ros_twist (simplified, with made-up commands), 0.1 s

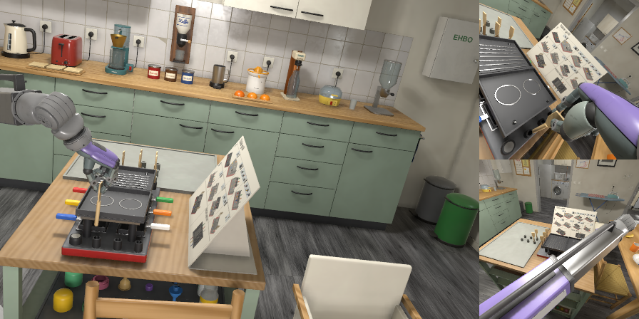R 574 -524 1067, 0 1 -100, 99 13 0, 1, tips 15 40 122, 23 60 122, 6 52 123, -8 28 65, -17 32 58. Base. Camera 485 -1597 1580, 36 87 -34, 93 -32 17

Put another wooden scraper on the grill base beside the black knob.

twist: {linear: {x: -0.005, y: -0.002, z: -0.052}, angular: {x: 0.00, y: 0.00, z: 0.00}}
gripper: {position: 0.000}
thumb: {thumb_x: 0.000, thumb_y: 0.000, thumb_z: 0.000}
index: {index_x: 0.000, index_y: 0.000, index_z: 0.000}
middle: {middle_x: 0.000, middle_y: 0.000, middle_z: 0.000}
ring: {ring_x: 0.000, ring_y: 0.000, ring_z: 0.000}
little: {little_x: 0.000, little_y: 0.000, little_z: 0.000}
cmd_vel: {linear: {x: 0.000, y: 0.000}, angular: {z: 0.00}}
